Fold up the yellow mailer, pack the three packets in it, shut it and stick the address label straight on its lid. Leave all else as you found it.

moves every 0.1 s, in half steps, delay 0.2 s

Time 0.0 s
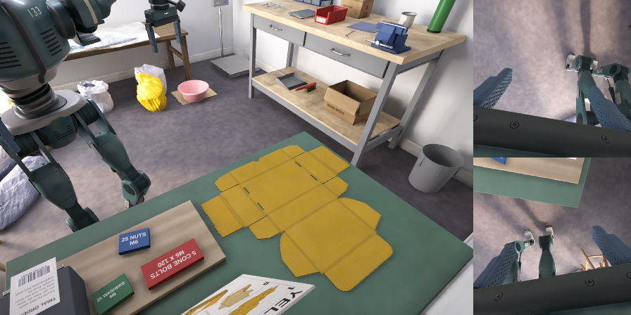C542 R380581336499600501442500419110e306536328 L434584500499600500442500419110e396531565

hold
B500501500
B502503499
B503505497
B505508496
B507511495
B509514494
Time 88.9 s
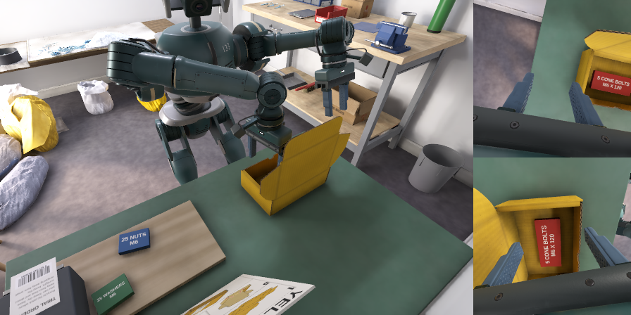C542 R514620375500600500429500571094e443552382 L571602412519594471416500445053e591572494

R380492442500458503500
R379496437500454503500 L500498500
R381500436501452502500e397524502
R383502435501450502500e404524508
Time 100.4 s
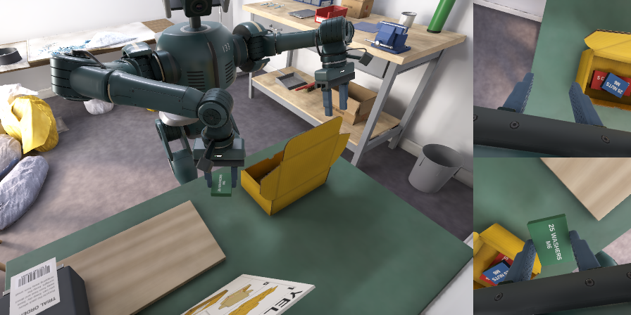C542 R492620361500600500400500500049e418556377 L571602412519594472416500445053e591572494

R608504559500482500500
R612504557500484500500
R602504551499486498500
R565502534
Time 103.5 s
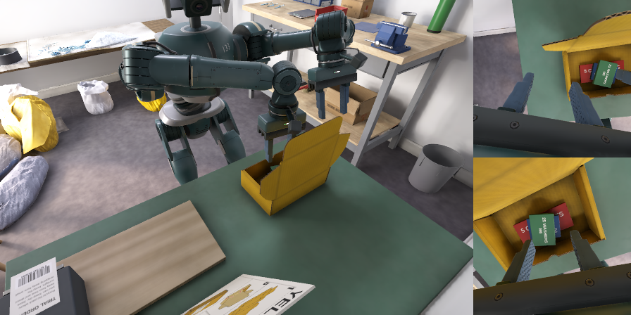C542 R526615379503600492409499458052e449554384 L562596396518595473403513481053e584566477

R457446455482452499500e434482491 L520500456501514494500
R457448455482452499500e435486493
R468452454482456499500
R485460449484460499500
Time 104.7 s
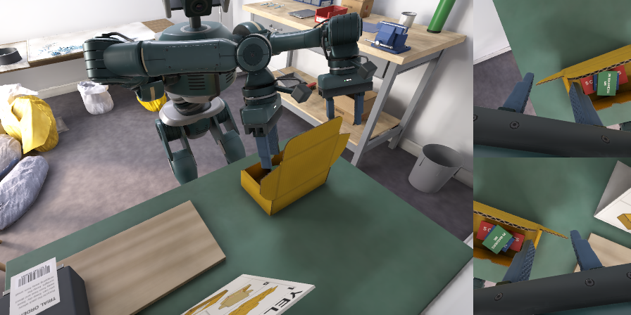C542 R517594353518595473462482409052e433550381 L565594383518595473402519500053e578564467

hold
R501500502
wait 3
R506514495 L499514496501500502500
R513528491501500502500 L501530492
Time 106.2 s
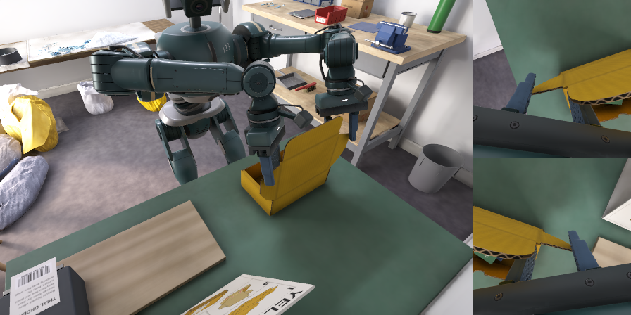C542 R519606351517595474458484411047e435555379 L565606382517595474402517495048e579570467

R501504512507536490500e501490504 L491504504494464512500
R504504512507536490490e501492504 L486506501494464512483
R508504511507536490490 L483506497494464509500
R511504512507536490490 L485504496494464509480
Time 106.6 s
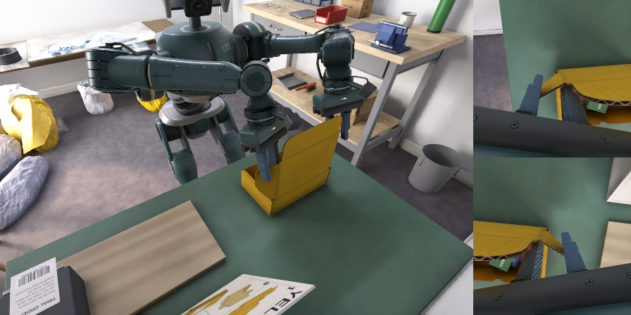C542 R518607354517595474436491424027e434554379 L564606384517595474405509469027e580570468

R514502512506534491491 L484504492494466509500
R514502512505530494493 L485504493496470508500
R512502509504518495495 L491504494498482504500
R504502505499506496500 L490504497497494502500
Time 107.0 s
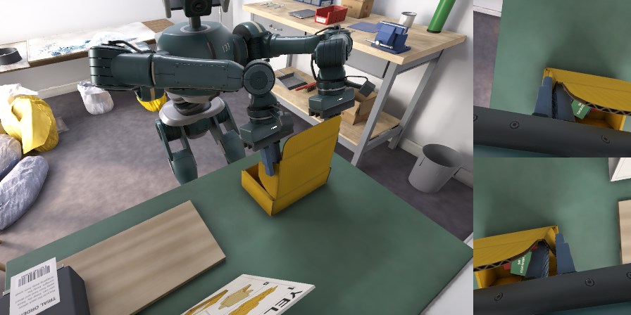C542 R520607357517595474416501446007e436553380 L560607383517595474418500443003e579570466

R497504510488500491500 L486506505486500495500
R491506519477498485500 L482508513475502486500
R489508523470498480500 L479512518470502483500
R489508526469498478500 L480512520470502483500
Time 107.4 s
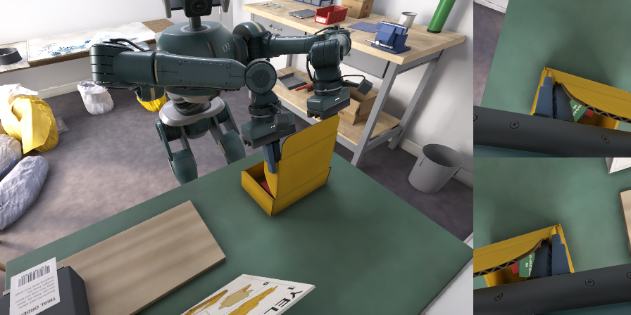C542 R520608359520593468413502451003e432551380 L559607384523592469421499438003e581570469

R491510524471498477500e470480507 L480514517471502481500
R491512524472498479500 L482516516471502481500
R491512524470498480500 L483518517471502481500
R493514525470498480500 L483520517471502481500
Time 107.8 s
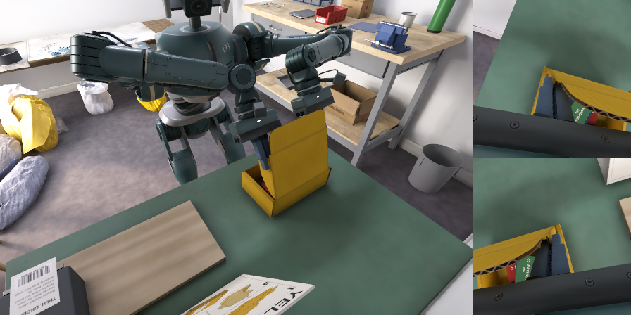C542 R517610363533579448413504450003e426547381 L555609388536579450421497439002e585572475

R494516522470496480500 L483522517470502480500
R494518522470496480500 L483524515470502480500
R494518522470496480500 L485524513473502480500
R497516520472496479511 L487524512474502482500
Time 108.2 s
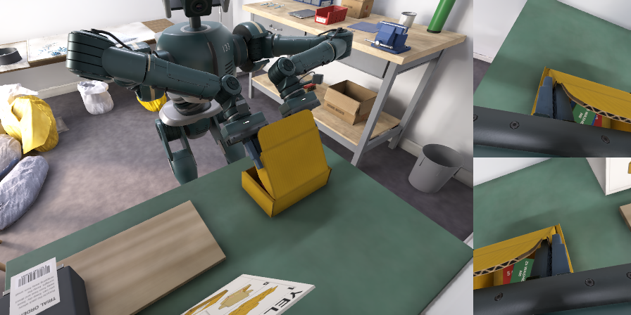C542 R514613366542562434414505449003e426548381 L553612392545561435420495440002e586575477

R501510514482496486500 L488516507483502487500
L491508502
R505496506
hold
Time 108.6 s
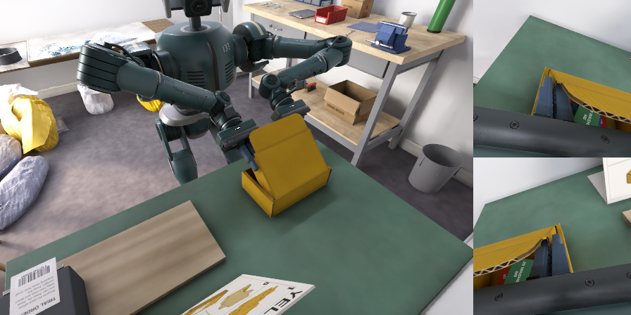C542 R512617369549543424415506448003e430553379 L551616395551542425420493441002e586580476

hold
R499494508
R477478532
R454460556503502498536e475466513
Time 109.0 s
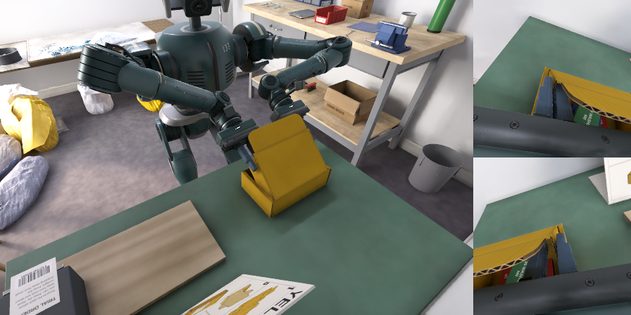C542 R513617370550543425415506447014e430553379 L551616395551542425419493441002e586580476

R442454546521512492500e444468512
R439460518541522485500e413482507
R442464498553530481500e399496505
R448466496556534481540
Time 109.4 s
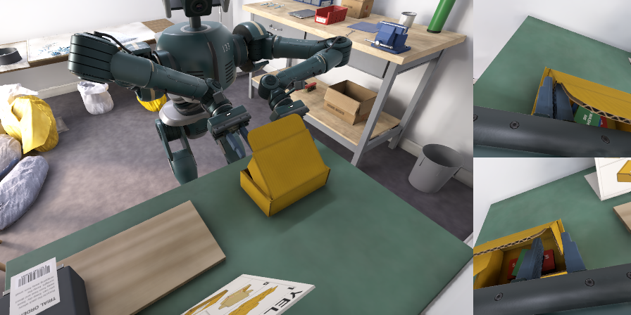C542 R505610378549546426414512451032e424548381 L550616395550542424419493442002e586580476

R460464502554538482540
R471466511552540486540
R483468517550544490532
R490470520550546493500
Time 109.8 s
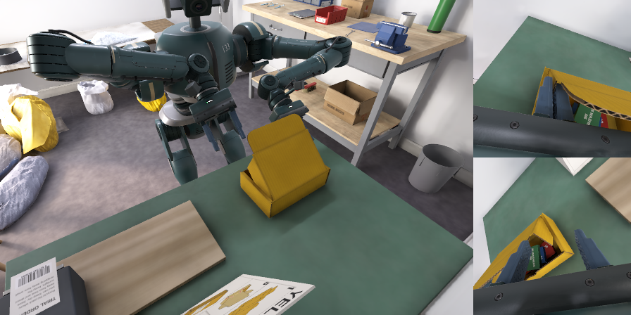C542 R493602379538570439409540489072e404547383 L550616394551542425419494442002e586580475

R496472525548546494500
R503472528548548494500e520482507
R518476534546548496500e538478507
R536482543543546498500e556480506
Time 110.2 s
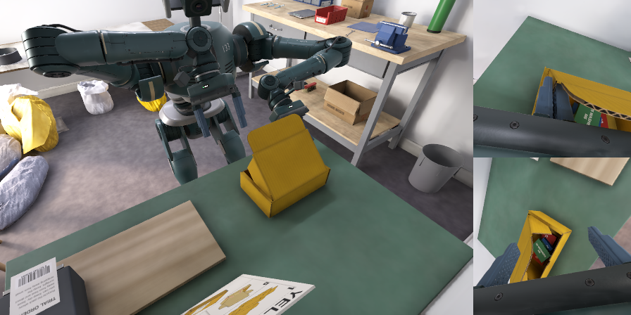C542 R491595383524587457416540535100e407544384 L550616394551542425419494442002e586580475

R562496551534540499500e582482507
R584508553524532502500e601484512
R592512554520528503500e609488519
R587510550517528503500e600494521
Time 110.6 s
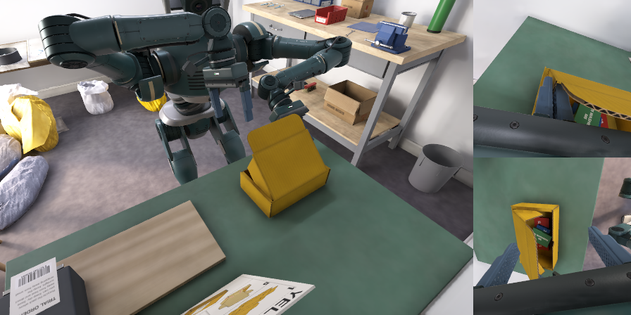C542 R499592392515596476432528568100e417541385 L550616394551542425419494442002e586580475

R554506532511518502500e561498515
R518504511
hold
hold
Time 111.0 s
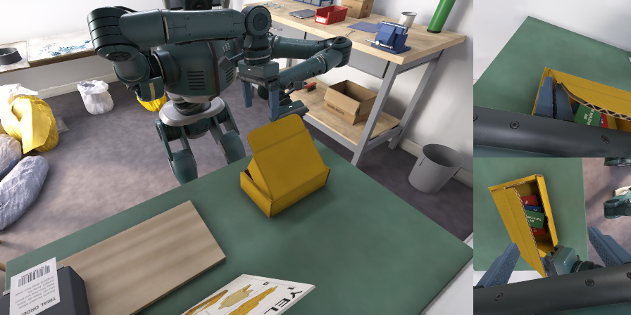C542 R515594402509599485445517582100e438539389 L550616394551542425419493442002e586580475

hold
hold
R497514500
R497530500500502500500 L500502500501500502512
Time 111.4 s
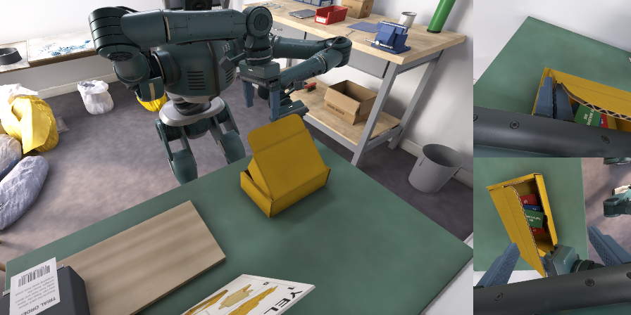C542 R515594402509599486445517582100e438539389 L550616394551542425419494442002e586581475

R497538500
R496536501500502500500 L498496504501502502493
R496524501 L484476532501504502500
L476458562503506508500
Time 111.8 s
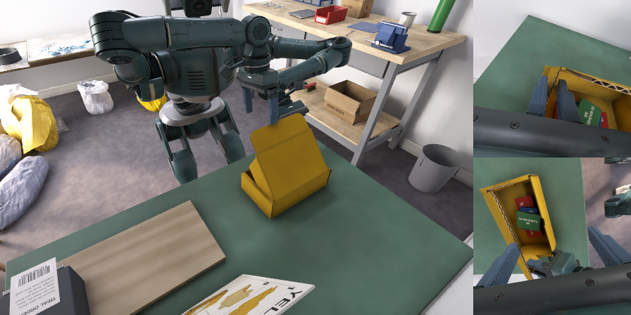C542 R515600402509598485446517582100e437541388 L550616395550543425419493442014e586581476

L505458568512508526500
L538468559520514545500
R500508497 L558482539523516555500
R499508498501502502500 L558490512521518559500
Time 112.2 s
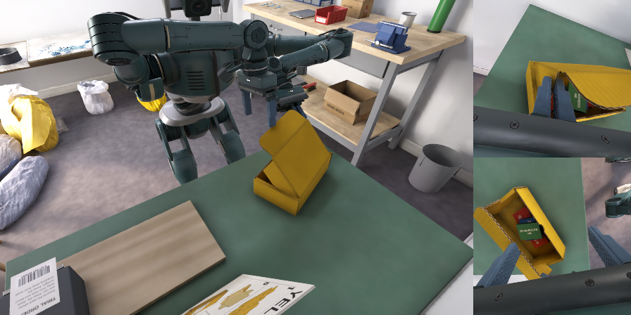C542 R514601402510598485446518582100e437541387 L550610406540555427417488445006e590577485

R495506506 L550504470517522560500
R492510513 L549522439514526559500
R489526518 L553538421514526559500
R487540522 L550542416514524559500
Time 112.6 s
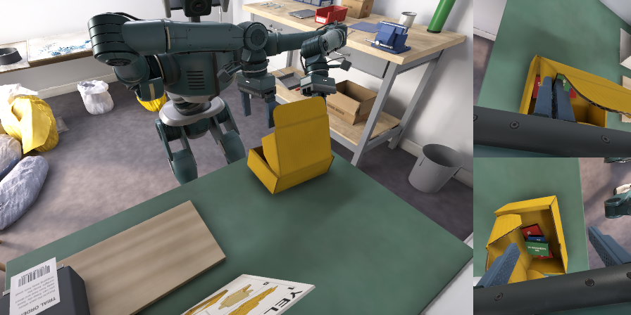C542 R513602403510598485447518583100e437542387 L561608405503575434420462453004e593578509

R485546523 L542538422512522553500
R487546519 L534532428510520547500
R489548518 L516542431510518540500
R491556514e510508497 L484558427507516532500
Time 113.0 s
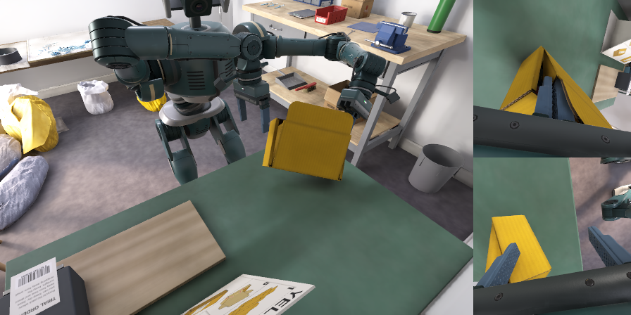C542 R510611408510598485447518583100e437543386 L571613389461573444434435462003e593584497

R492560513 L451568427503512525500
R493558510 L431564434502506516500
R493554510 L426556443500504510500
R493550510 L434552454501504504500e472518456
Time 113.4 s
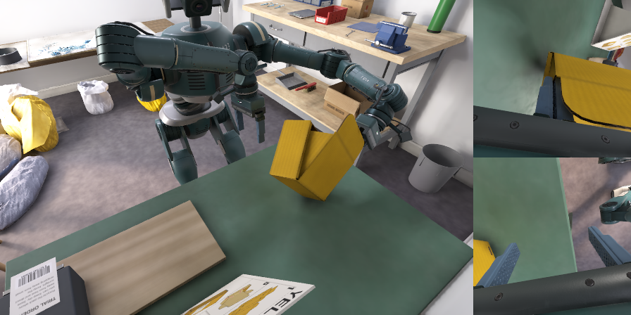C542 R508623411509598485447517583100e439545385 L566623374439563452447422466002e587592477

R496544505 L442544468501504502500e479514468
R504538495 L453538490
R511530484 L465534503
R513524478 L479528505
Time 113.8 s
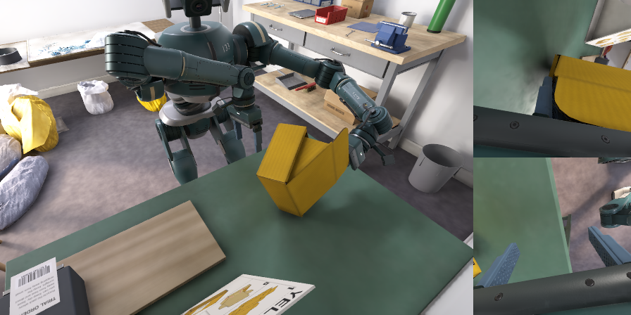C542 R507633413509598485447517583100e443549384 L553629366433555451454417470003e581598468

R512518479
hold
R502490499
R496466505
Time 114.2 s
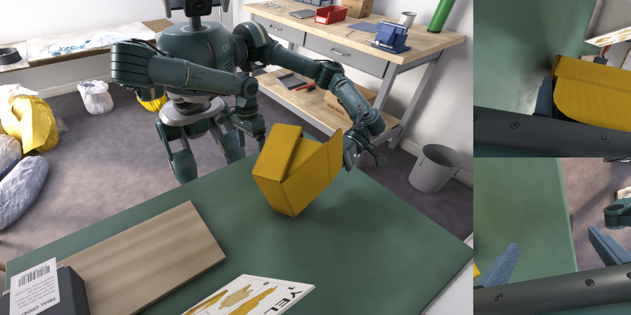C542 R510638409509598485447517583100e444553383 L551630366433555450454416470003e582599469

R499450498
R509450481
R521462465 L492526503
R528476454e501498502
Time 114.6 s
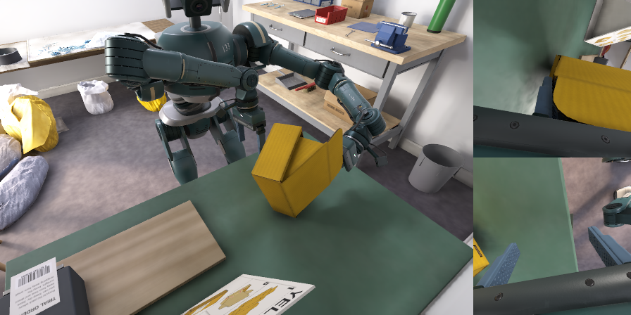C542 R510630409510598485447518583100e442550383 L551630366433555450454416470003e582599469

R530486450
R532494449
R525500459
R513502478
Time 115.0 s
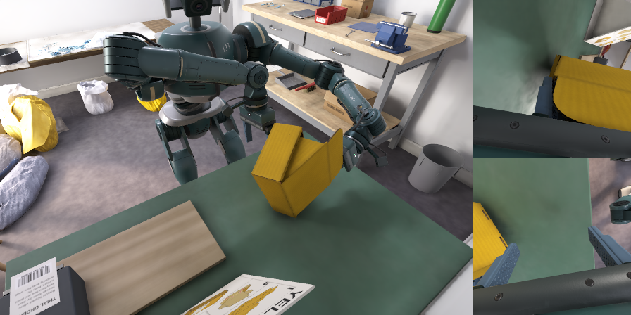C542 R516625400509599486447517583100e442550383 L551630366433555450454416470003e582599469

hold
hold
R501500472496466498500
R505498446494438495500
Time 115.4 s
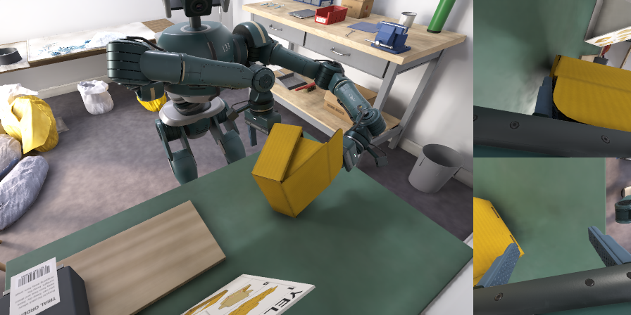C542 R518625396509599486447517583100e443552383 L551630366433555450454416470003e582599469

R510496450492454493500
R517496470494484495500
R526494478494498495500
R533494473496500495500
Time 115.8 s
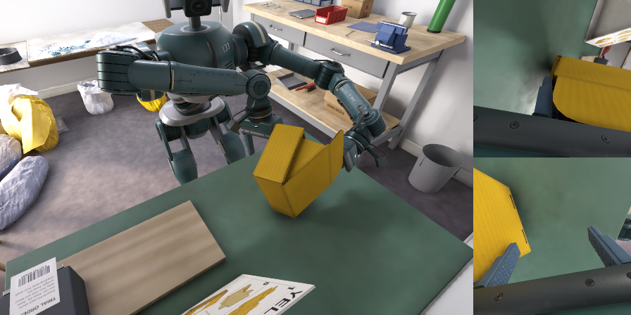C542 R520625388517597486425522563099e438555379 L551630366433555450454417469004e582599469

R539494466
R544496462
R543498461
R535504467499504498474
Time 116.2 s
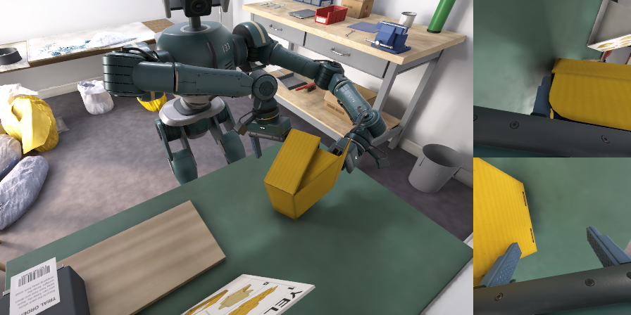C542 R525623383519597485425525561096e441556380 L552632365436557449453418467007e581599469

R513510488500504500500
R494520512504500505500e507500502
hold
hold
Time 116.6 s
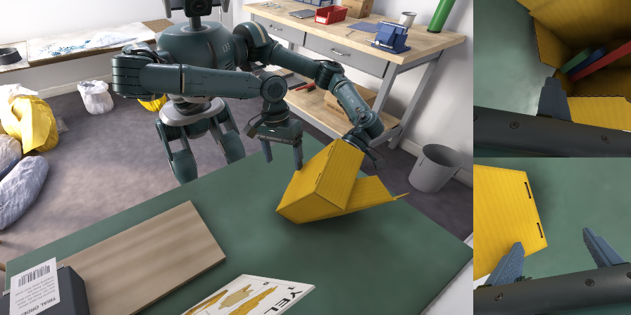C542 R530622379520596483426527562080e444557380 L551634367436560452450420467000e581599469

hold
R500500500500500500500 L500500500500500500500
hold
hold
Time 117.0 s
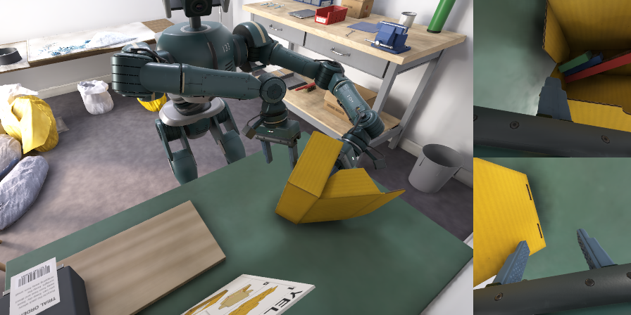C542 R529623379520597484426525562070e444557381 L551633366436560452450420467000e581599469

hold
hold
R500508507 L498506504
R499516513 L498512507
R500522517 L499516508
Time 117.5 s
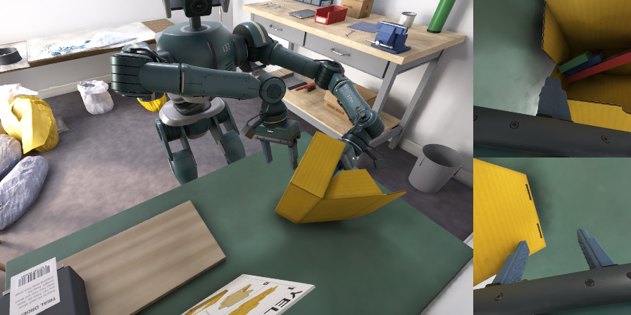C542 R529623379519597484426525562070e444557381 L551633366436560452449420467000e581599469

R500524517 L499518508
R500526517 L499520508
R499526516 L499520506
R498524514 L501520504
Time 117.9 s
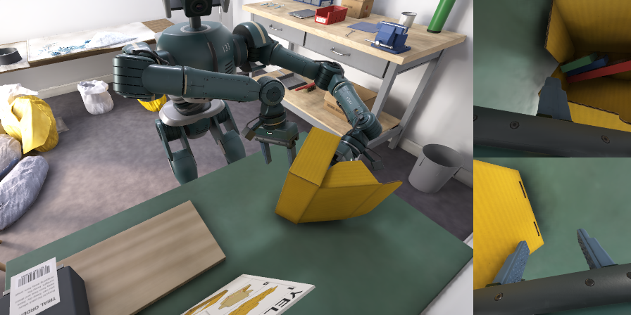C542 R529627383519597484426525562070e445558381 L551636368436560453449420467000e582600470

R498520511 L501516504
R500520510 L504510502
R499516508 L509500498
R495510506 L518486504
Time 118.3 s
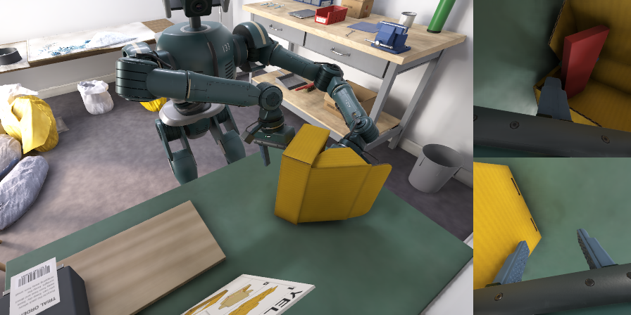C542 R528632386519597484426525562070e446559380 L551640369436560452450420467000e582602471

R494502505 L531472515
R495500504 L543462528
L545458534
L529472523
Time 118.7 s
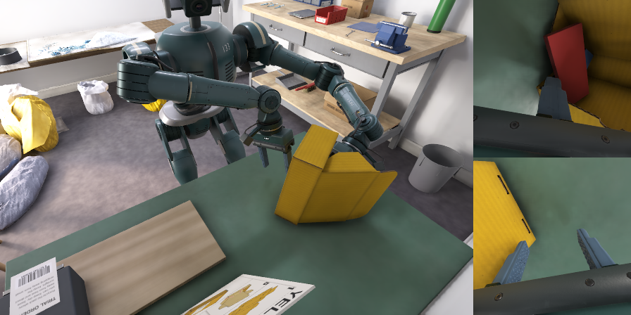C542 R528634387519597484426525562070e446560380 L555638370436560453449420467000e583601472

hold
hold
hold
R463482510500498500500 L507476500494502512540
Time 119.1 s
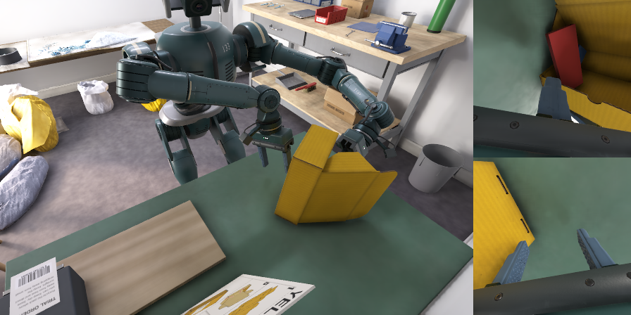C542 R527634387519597484426525562070e446560380 L561632375436560453449420467000e586599477

R427464516498492501482 L513454498487504527540
R414458499496480501500 L516444498487504532540
R418464473492468503500e404482488 L515446497487506532536
R420466455491458504500e402492492 L515446497489504533500
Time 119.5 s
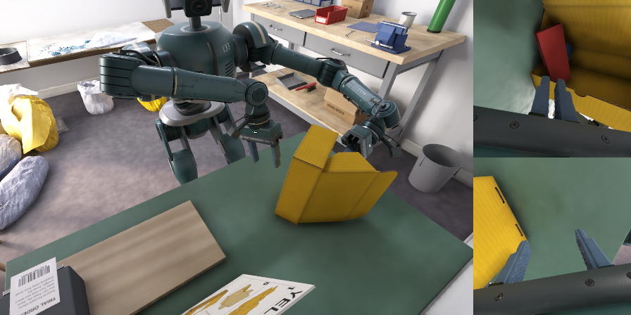C542 R515628389520597484421526556056e434556378 L563624375426546450462411474018e585600475

R423468450489454506500e402502495 L513446498493502535500
R426470450489454506500e404510498 L513442498493502538500
R427470452492454506500e408512503 L511440494492504536500
R428468449490456507500 L504434492488504531500
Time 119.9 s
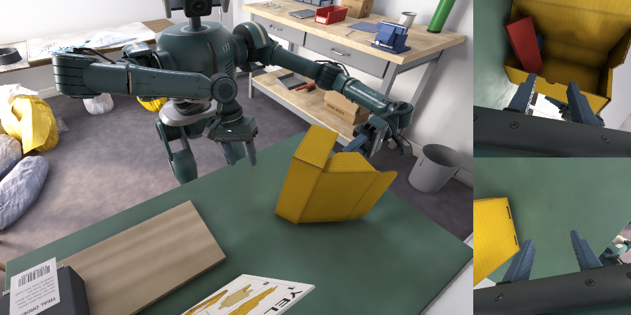C542 R501622380523596483409527530052e418555377 L566614374417526450483404479045e583601472

R428468449489454506500 L497426490484504529500
R427470452489454506500 L485430486483504525500
R429470451489454506500 L469440478486504518500
R428470449489454506500 L457462472490502510500
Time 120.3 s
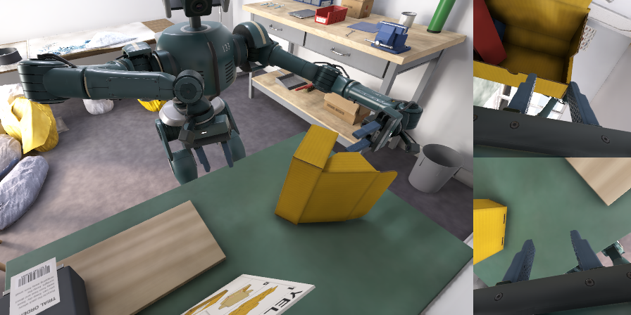C542 R485615369525596485403525496052e398559379 L566599372413501452505401489045e579601466

R426470450489454506500 L454484472494500502500
R425470449489454506500e446518525 L468498484
R429470451491458504500e457514522 L489500496
R456480468495474504500
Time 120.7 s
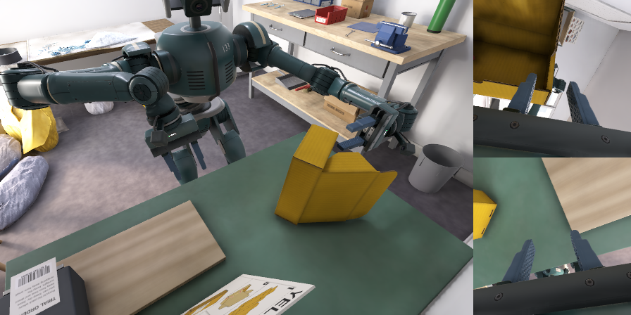C542 R469609358527595487410520462052e383564383 L557592367412493453511401495045e576601462

R484494489497490502500
R500502500498498501500
hold
L496500498500500500495
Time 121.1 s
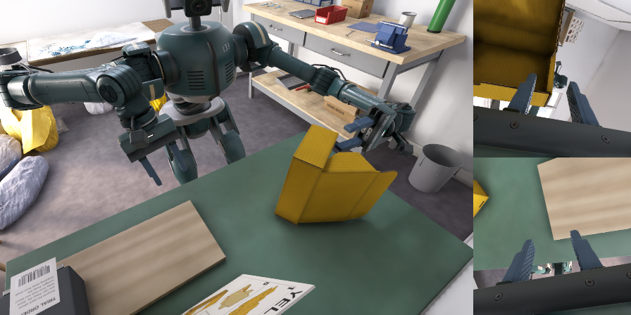C542 R462605353528595488417517447052e377567386 L557592367412493453511401495045e576601462

L474498485
L449496471497500500490
L443494467e488498484
L455496473500500500490
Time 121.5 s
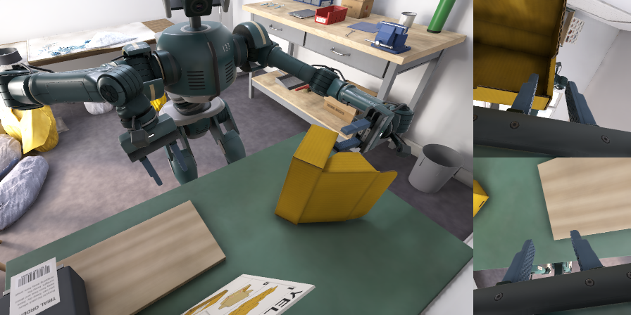C542 R462605353528595488417517447052e377567386 L553592365412493453511401495036e576602462

L471496484
L481500491
L494500495
L499500498
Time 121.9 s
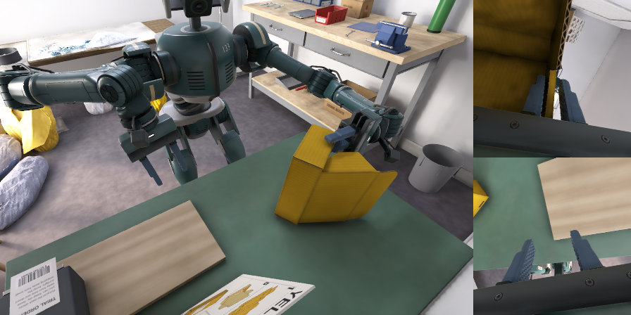C542 R462606353528595488417517447052e377567386 L544591360412492453511401496022e573602459

hold
L501500502500500500485
hold
hold
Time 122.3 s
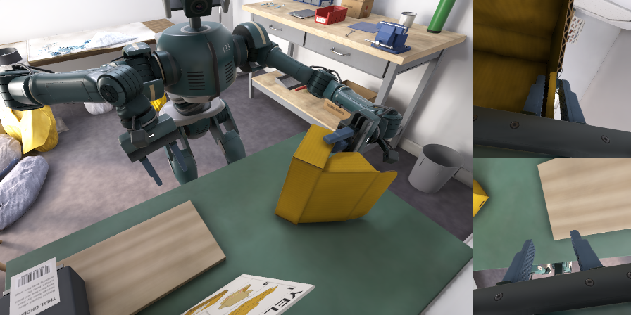C542 R462606353528595488417517447052e377567386 L544591360412492453511401496022e573601458

hold
hold
hold
hold
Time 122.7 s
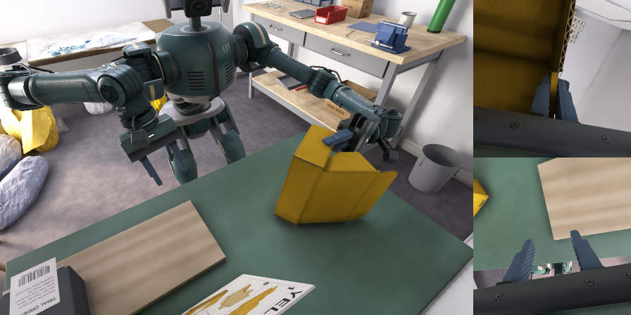C542 R462606353528595488417517447052e377567386 L544591360412493453510401495009e573601458

hold
L500496500
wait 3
L479500508496500491500
L459500518492500479500
R500498500 L443498527486500471500
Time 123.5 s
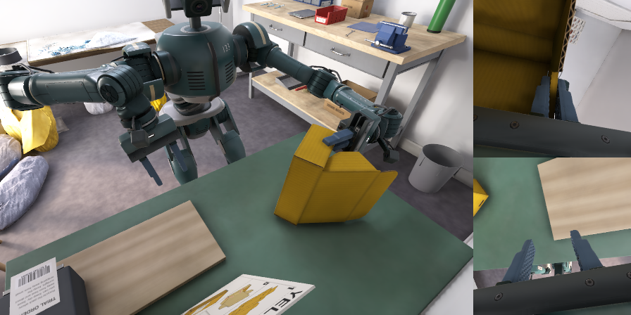C542 R462606353528595488417517447052e377567386 L544591360412493453510401496009e573601458

L438494534483498467500e526508538
L439490542483490463500e535502554
L450486547482482466500
L471488534487488479500
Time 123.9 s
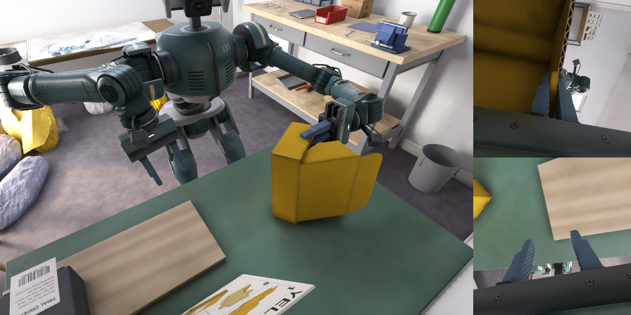C542 R462605353528595488417517447052e377567386 L532590366413508451487401506009e578602466

L488494514
hold
hold
L505498514498486497500
